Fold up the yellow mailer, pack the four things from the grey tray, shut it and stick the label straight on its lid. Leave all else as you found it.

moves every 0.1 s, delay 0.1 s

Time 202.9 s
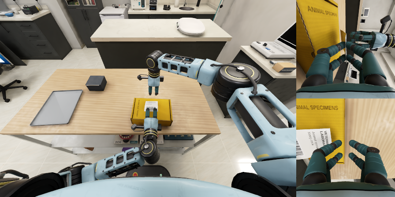C553 R504619353500600500504500600016t519484631i519516631m481515631r481484631e557551299 L501619318506524597502403524000t519505630i519495630m481496629r481508629e425618242 E500552

hold
hold
hold
hold
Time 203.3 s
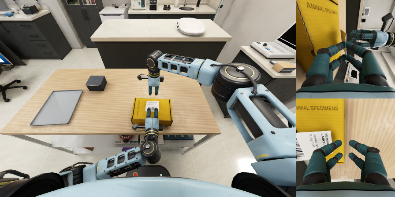C553 R504619353500600500504500600016t519484631i519516631m481515631r481484631e558551299 L502620318506524597501403524000t519505630i519495630m481496629r481508629e426618242 E500552

L498500499
hold
hold
Lt500486493r500482490
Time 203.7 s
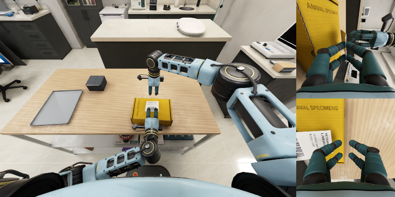C553 R504619353500600500504500600016t519484631i519516631m481515631r481484631e558551299 L501620318506524597502403524000t519505630i519495630m481496629r481508629e426618242 E500552

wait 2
L500503504499500500500
R500499497 L500507509498500500500
R499501490 L501511511495500500500
R498504482500501500500 L501513510493500500500
